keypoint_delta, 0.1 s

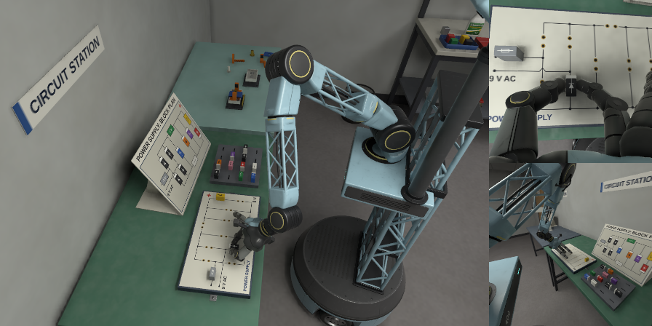R -11 1089 683, -57 81 14, 16 -5 99, 16, tips 0 -20 175, 30 122 159, 0 19 178, -30 126 155. Camera 1127, 2 70 72, 100 -2 0

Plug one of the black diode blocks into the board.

R500488501499501495501500504t500498499i500500501m500501499r500499501
